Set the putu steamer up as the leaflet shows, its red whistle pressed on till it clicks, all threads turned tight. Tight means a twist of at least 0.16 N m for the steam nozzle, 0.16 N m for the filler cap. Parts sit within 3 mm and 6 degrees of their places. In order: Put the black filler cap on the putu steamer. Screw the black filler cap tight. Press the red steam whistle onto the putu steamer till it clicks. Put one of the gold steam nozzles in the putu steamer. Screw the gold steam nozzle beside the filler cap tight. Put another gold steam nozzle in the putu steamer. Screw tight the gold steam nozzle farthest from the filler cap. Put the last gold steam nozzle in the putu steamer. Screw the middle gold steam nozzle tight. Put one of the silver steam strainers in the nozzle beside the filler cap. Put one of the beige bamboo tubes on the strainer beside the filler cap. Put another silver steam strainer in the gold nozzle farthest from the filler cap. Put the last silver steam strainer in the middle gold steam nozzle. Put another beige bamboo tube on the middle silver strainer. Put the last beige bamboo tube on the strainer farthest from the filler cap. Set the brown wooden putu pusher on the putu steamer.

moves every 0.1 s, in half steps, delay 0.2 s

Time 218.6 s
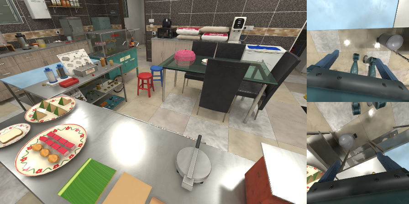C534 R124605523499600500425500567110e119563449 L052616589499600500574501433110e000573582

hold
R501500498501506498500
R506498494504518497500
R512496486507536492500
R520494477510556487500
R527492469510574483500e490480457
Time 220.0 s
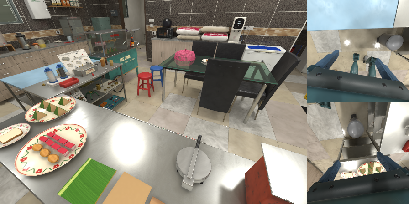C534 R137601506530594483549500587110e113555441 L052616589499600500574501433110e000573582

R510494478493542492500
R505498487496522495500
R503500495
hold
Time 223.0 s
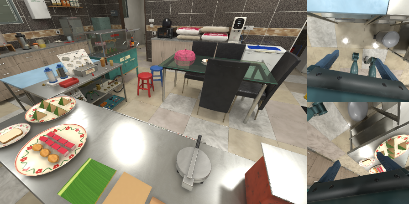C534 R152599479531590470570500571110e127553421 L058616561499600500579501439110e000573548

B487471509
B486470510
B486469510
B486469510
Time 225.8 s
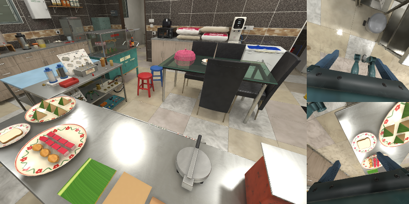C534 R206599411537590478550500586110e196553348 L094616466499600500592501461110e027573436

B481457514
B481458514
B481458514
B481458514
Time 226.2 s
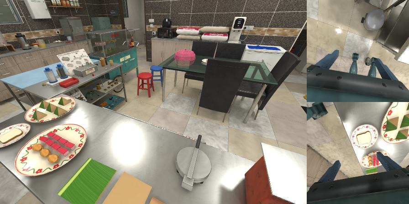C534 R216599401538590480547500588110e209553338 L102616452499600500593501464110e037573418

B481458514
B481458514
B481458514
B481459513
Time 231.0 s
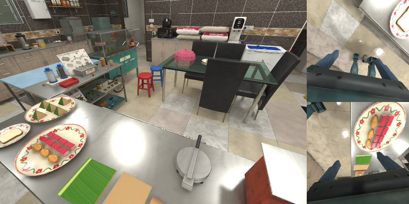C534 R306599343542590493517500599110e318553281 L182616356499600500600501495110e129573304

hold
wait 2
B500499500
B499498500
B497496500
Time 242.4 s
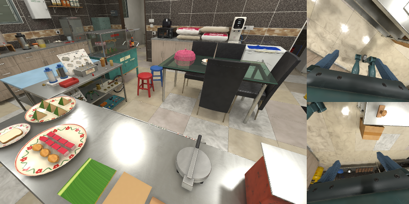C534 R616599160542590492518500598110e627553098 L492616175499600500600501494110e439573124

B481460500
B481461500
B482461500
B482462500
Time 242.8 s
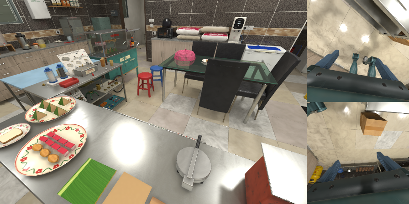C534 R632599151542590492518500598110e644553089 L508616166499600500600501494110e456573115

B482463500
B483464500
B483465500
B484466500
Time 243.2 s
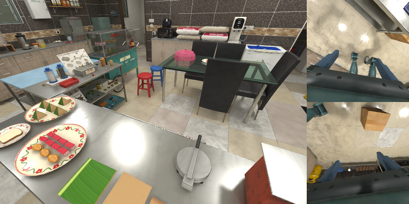C534 R648599143542590492518500598110e659553080 L524616158499600500600501494110e471573106

B484467500
B485468500
B486470500
B486471500
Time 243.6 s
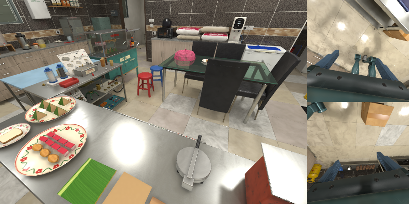C534 R662599135542590492518500598110e673553073 L538616150499600500600501494110e485573099

B487472500
B487473500
B488475500
B489477500
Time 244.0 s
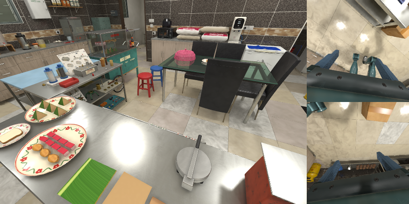C534 R673599129542590492518500598110e685553067 L549616144499600500600501494110e497573092

B490478500
B490479500
B491481500
B492484500
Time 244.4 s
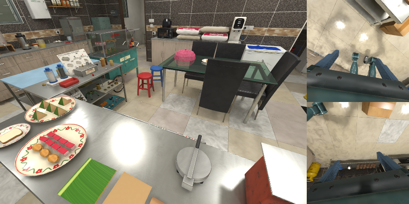C534 R683599124542590492518500598110e694553061 L559616139499600500600501494110e506573087

B493485500
B493486500
B494488500
B495490500
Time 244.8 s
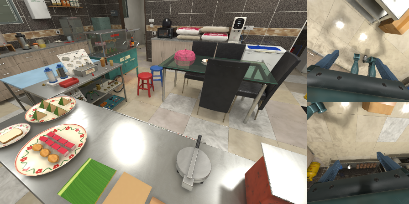C534 R689599120542590492518500598110e701553058 L565616135499600500600501494110e512573084

B496492500
B497494500
B498496500
B499497500
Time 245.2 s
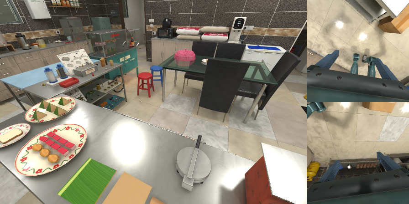C534 R693599118542590492518500598110e704553056 L569616133499600500600501494110e516573082

hold
hold
hold
hold
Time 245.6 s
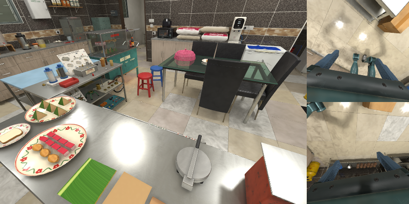C534 R693599118542590492518500598110e705553055 L569616133499600500600501494110e516573081

hold
B501498500
B502495499
B503493499
B504492499
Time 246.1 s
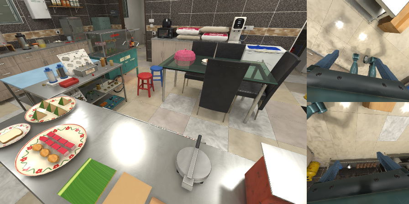C534 R694599118542590492518500598110e706553056 L570616133499600500600501494110e517573082

B505490499
B506488498
B507486498
B508484497
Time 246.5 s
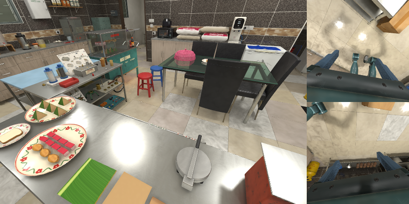C534 R699599119542590492519500598110e710553057 L575616135499600500600501493110e522573084

B509482497
B510480497
B511479497
B511477497
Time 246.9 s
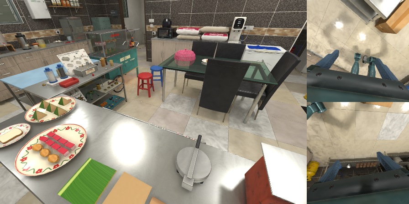C534 R708599122542590492520500598110e718553060 L584616138499600500600501492110e530573088

B512475497
B513474496
B514472495
B514471495
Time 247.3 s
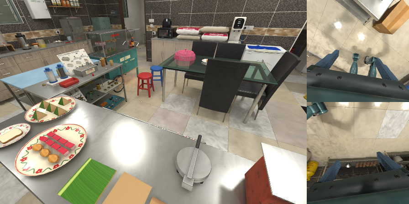C534 R719599125542590491521500598110e730553063 L596616143499600500600501491110e542573093

B515469496
B516468496
B517467495
B517466495
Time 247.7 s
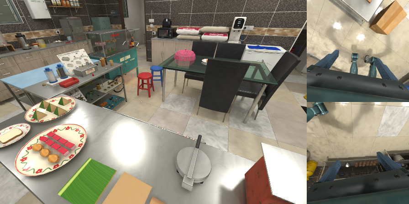C534 R734599130542590491522500598110e744553067 L611616149499600500600501490110e557573100

B517464495
B518463495
B519462494
B519462494
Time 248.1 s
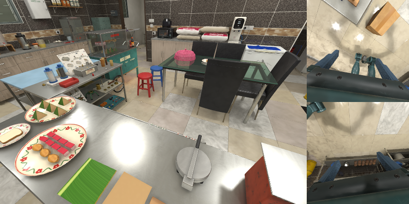C534 R752599134542590490523500597110e760553071 L629616155499600500599501489110e574573107

B519461494
B519460494
B520459494
B520459494
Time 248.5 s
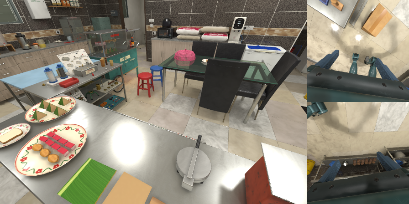C534 R771599139542590489525500597110e779553076 L649616162499600500599501487110e593573115

B520459494
B520459494
B521459494
B521459494
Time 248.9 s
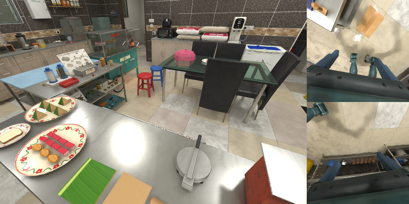C534 R792599143542590488527500596110e798553080 L670616169499600500599501485110e613573123

B521458494
B520458494
B520458494
B520459494
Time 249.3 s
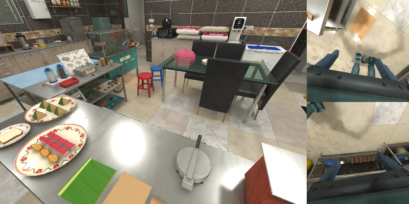C534 R813599148541590488529500596110e818553085 L691616176499600500599501483110e633573130

B520460494
B520460494
B519461494
B519461494
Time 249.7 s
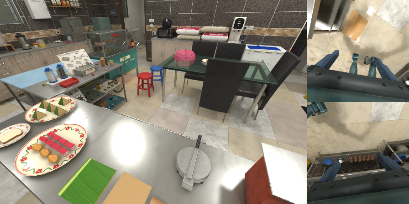C534 R833599152541590487530500595110e837553088 L712616182499600500598501481110e653573137

B519462494
B518463495
B518464495
B517465495
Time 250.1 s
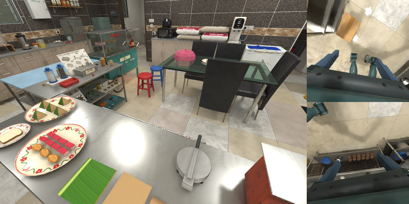C534 R852599155541590486532500595110e855553091 L732616187499600500598501480110e672573143

B517466495
B516467495
B515468495
B515470495
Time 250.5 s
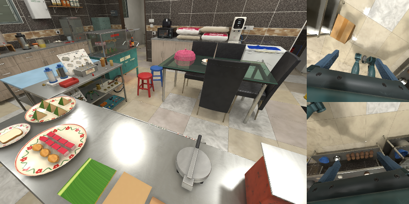C534 R869599157541590486533500594110e871553094 L749616191499600500598501478110e689573149

B514472496
B514473496
B513475497
B512476497
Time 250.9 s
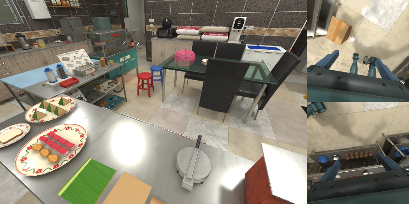C534 R884599159540590485535500594110e885553096 L764616195499600500597501477110e704573153

B510478497
B510480497
B509481497
B508483497
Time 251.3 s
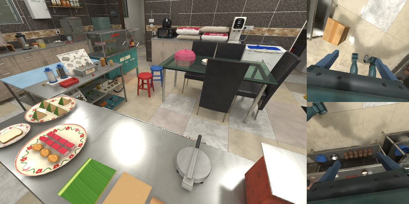C534 R895599161540590485536500593110e896553097 L776616197499600500597501476110e715573156

B507485497
B507487498
B506489499
B505491499
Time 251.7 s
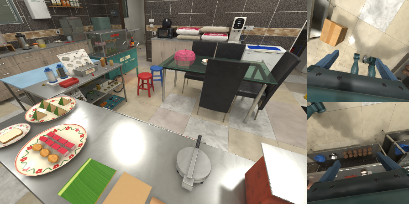C534 R903599161540590484536500593110e903553098 L784616199499600500597501475110e723573158

B503493499
B502495499
B501497499
B501498500
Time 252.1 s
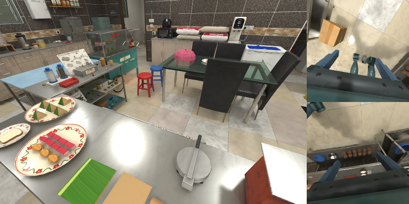C534 R907599162540590484537500593110e907553099 L788616200499600500597501475110e727573159

B502499501
B505498503
B509496505
B512494507
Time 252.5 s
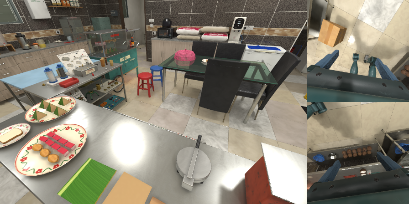C534 R908599163540590484536500593110e908553100 L789616201499600500597501475110e727573160

B515492509
B518490511
B522489513
B525487515
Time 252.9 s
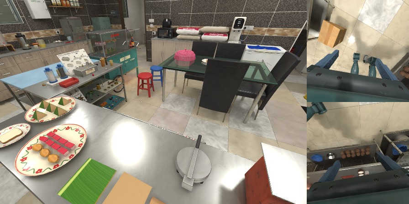C534 R910599171541590486534500594110e911553108 L790616205499600500598501478110e730573163

B528486516
B531485518
B535483520
B538482522
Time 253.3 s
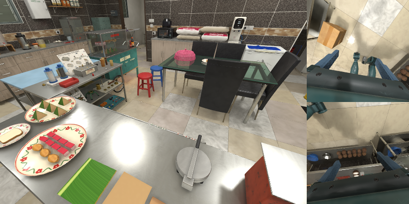C534 R913599186541590487529500596110e918553123 L792616214499600500598501483110e734573169

B540480524
B542479525
B545478527
B548477528
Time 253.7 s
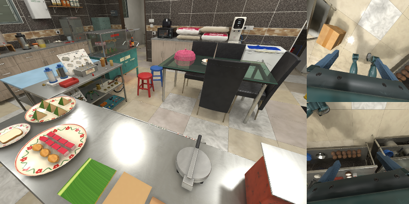C534 R917599208542590490523500597110e926553145 L794616228499600500599501490110e739573179

B551475530
B553474531
B555474532
B558473533
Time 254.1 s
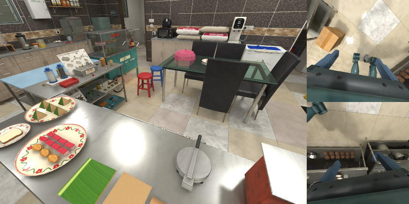C534 R920599235543590494514500599110e934553174 L795616244499600500600501498110e745573191

B560472535
B561471536
B562470537
B564469537
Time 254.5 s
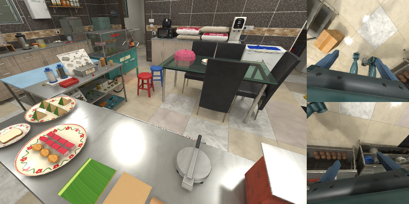C534 R919599268543590498504500600110e940553208 L795616265499600500600501509110e750573206

B566469538
B566469539
B568468540
B569467540
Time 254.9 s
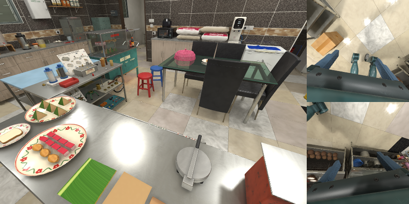C534 R915599304543590503492500600110e943553247 L792616286499600500598501520110e754573223

B569467540
B570467541
B570467541
B571467541
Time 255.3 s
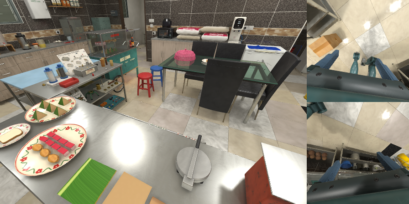C534 R907599341542590508480500598110e941553288 L786616309499600500595501531110e756573241

B571467541
B570467541
B570467541
B569468541
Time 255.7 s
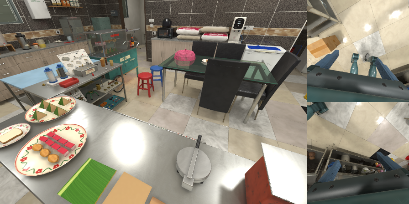C534 R893599378541590514469500595110e934553329 L778616331500600500590501543110e756573260

B568468540
B567468539
B567468539
B566469539
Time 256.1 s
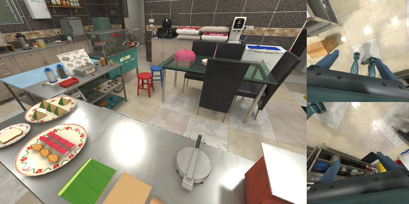C534 R876599412539590518457500590110e922553368 L767616351500600500585501553110e754573279

B564470538
B563470537
B562470536
B560471535
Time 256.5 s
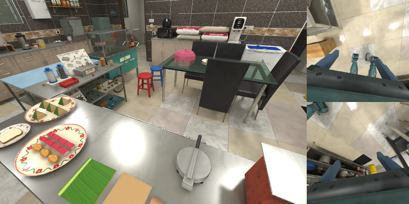C534 R856599441537590523447500585110e906553403 L754616369500600500578501563110e750573295

B558473534
B555474532
B553474531
B551475530
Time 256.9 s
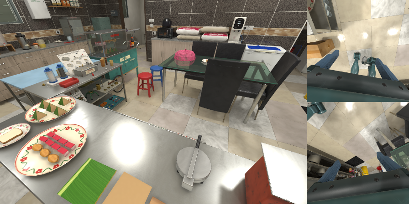C534 R835599466534590526439500579110e889553433 L741616384500600499571501570110e744573310

B549476529
B546478527
B543479525
B541480524
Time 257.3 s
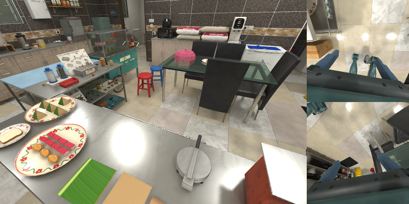C534 R815599486532590529432500574110e872553457 L729616395500600499565501576110e739573322

B538481522
B535483521
B531484519
B529486517
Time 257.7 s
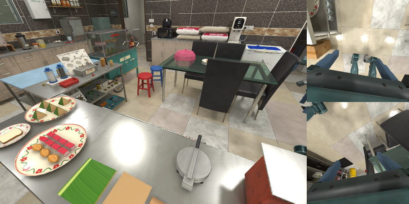C534 R799600500530590531428500569110e858553475 L719616404500600499560501580110e733573331

B526487515
B522489513
B519490511
B516492509
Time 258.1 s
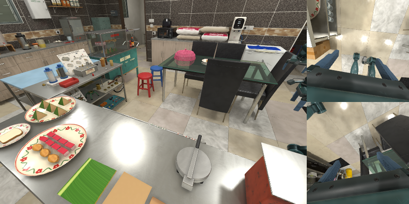C534 R787600508528590533424500566110e847553487 L712616409500600499556501583110e730573337

B513493508
B509495506
B506497504
hold
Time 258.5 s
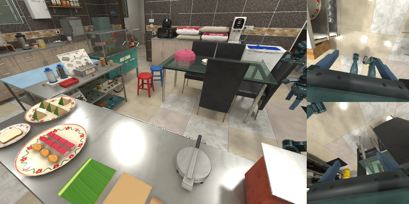C534 R781599513528590533423500564110e841553493 L708616411500600499554501584110e728573340

hold
hold
hold
hold
